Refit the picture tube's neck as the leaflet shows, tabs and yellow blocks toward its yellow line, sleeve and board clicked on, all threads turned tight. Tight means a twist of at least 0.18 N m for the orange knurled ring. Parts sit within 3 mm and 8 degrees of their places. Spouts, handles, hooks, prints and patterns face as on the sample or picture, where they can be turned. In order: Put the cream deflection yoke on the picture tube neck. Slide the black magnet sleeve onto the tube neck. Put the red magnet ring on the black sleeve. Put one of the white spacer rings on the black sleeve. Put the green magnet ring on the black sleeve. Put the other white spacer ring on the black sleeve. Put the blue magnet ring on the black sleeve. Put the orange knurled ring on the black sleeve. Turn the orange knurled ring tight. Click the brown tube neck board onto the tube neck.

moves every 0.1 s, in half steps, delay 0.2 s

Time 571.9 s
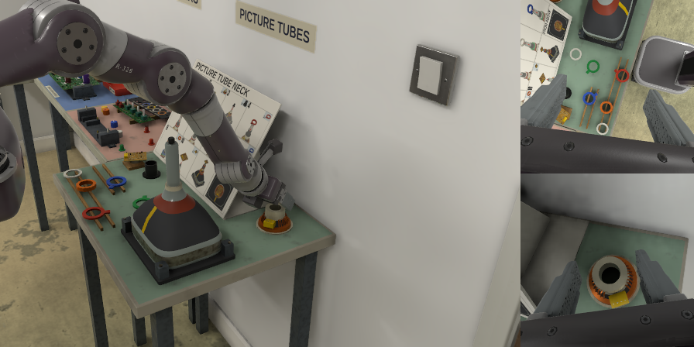C527 R515659518540567562584500445067e460565453 L405581532538590478425516436094e363479502

R500510500
hold
hold
R500496498500500500460
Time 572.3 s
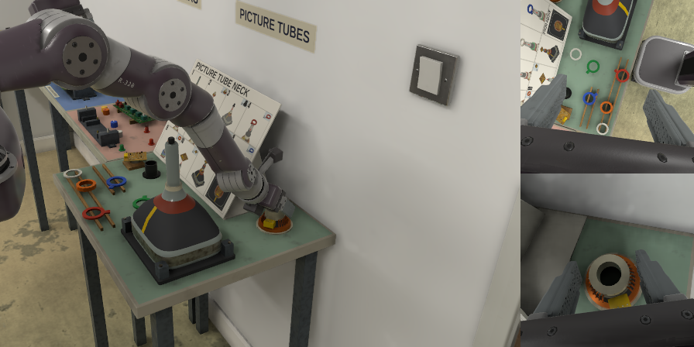C527 R516662519541567562584500445067e460569453 L405581532538590478425516436094e363478502

R500498498500500500460
R500498498500500500460
R500498498500500500490
R500498498500500500490
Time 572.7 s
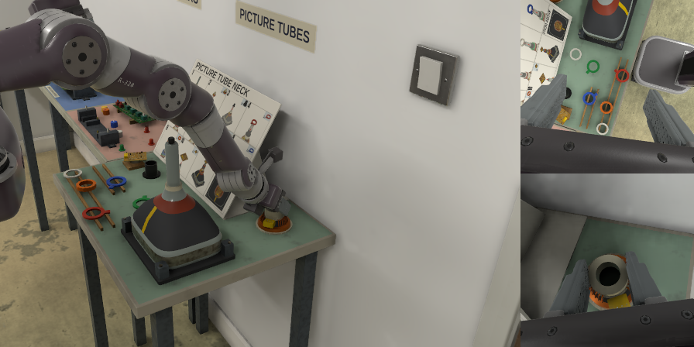C527 R516662519540567562584500445045e460569453 L405581532538590478425516436094e363479502

R500498498500500500490
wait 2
R497480497498502502500
R494458493495508507500
R485436489494512511500
R473422481493516516500
